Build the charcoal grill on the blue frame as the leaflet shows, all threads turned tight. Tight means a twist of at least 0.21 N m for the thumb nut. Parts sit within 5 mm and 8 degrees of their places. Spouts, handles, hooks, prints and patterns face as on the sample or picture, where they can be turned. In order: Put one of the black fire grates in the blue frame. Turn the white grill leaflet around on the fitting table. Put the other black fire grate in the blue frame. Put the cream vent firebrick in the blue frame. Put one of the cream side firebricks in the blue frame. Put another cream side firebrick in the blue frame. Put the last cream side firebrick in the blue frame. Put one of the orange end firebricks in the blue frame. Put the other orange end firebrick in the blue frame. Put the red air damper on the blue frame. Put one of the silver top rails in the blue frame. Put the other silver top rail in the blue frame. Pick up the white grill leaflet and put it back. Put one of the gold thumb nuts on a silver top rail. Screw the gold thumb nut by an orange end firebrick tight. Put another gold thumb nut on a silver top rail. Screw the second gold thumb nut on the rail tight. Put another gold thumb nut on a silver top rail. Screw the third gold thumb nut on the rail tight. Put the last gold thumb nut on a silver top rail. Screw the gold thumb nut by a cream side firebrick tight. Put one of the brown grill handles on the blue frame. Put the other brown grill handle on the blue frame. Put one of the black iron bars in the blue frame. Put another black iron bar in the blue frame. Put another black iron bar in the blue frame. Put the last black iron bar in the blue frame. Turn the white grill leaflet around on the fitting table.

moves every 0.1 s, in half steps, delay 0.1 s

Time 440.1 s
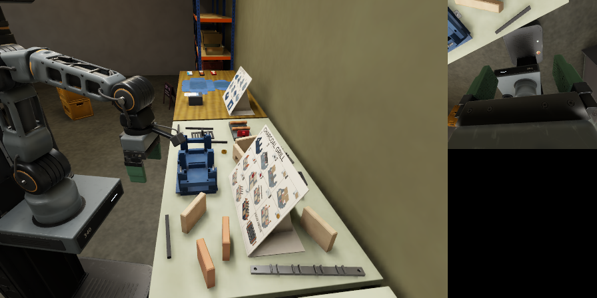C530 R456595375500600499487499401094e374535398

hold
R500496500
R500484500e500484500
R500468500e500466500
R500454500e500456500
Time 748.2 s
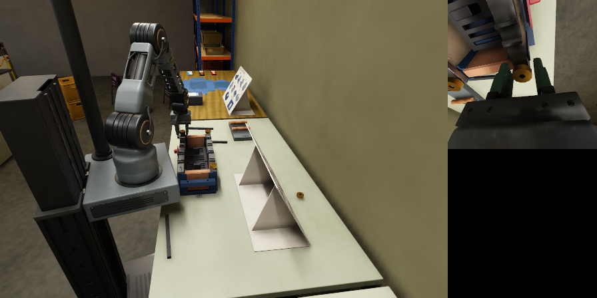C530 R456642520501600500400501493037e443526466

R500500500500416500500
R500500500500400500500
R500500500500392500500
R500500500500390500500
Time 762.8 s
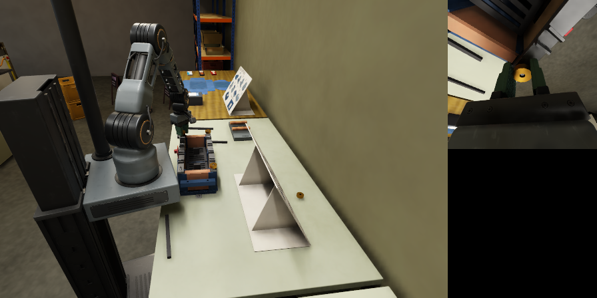C530 R456642520501600499431500428027e443526467

R500498500503600499500
R500498500503586499500
R500498500503560499510
R500498500503528499500
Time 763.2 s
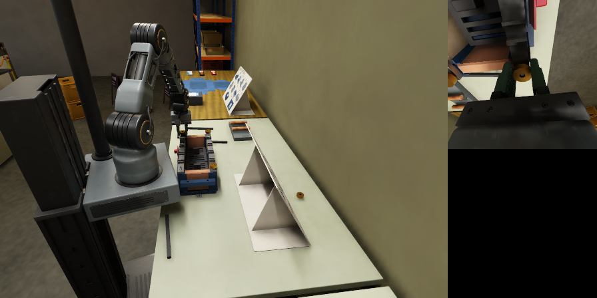C530 R456642520500600499401500487027e443526467

hold
R500498500501500498500
hold
hold
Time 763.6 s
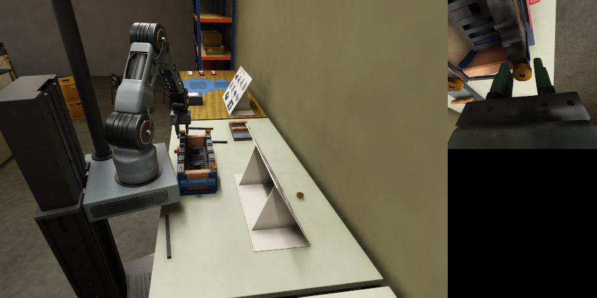C530 R456642520501600500400501494037e443526467

R500500500500484500500
R501500498500456500500
R500500500500428500500
R500500500500408500500
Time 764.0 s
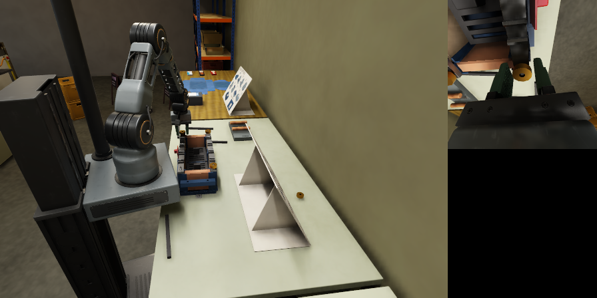C530 R456642520501600500404501473037e443526467

R500498500500396500500
R501498498498390499500
R500500500498390499500
R500500500500390500500
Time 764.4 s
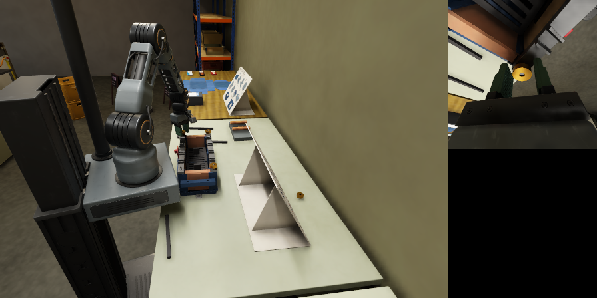C530 R456642520501600500449501414037e443526466

R500500500500390500500
R500500500500390500500
R500500500498390499500
R500500500498390499500
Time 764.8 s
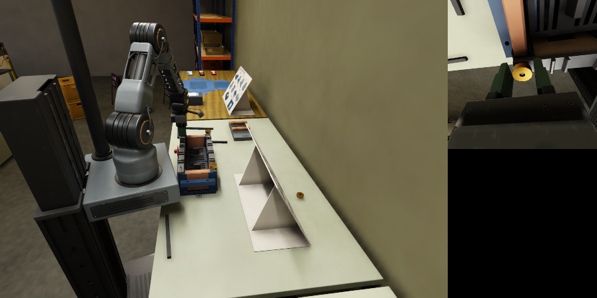C530 R456642520501600500527500404037e443526466

R500500500500390500500
R500500500500392500500
R501500498498392499500
R500500500498390499500
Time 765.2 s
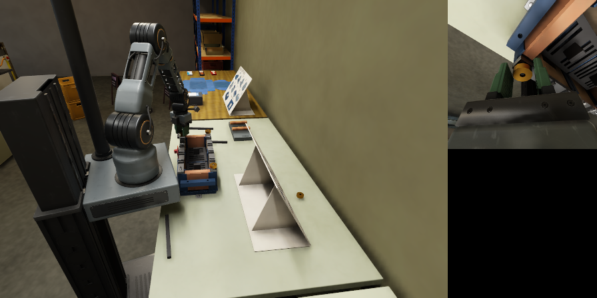C530 R456642520501600500583499444037e443526466

R500500500500390500500
R500500500500390500500
R501498498500390500500
R500498500498390499500
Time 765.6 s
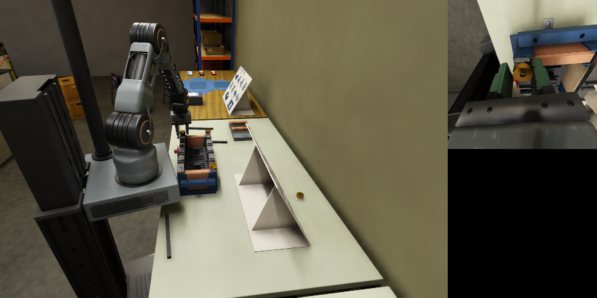C530 R456642520501600500595499531037e443526466

R500500500499392497500
R500500500500392500500
R500500500500390500500
R502500501500390500500
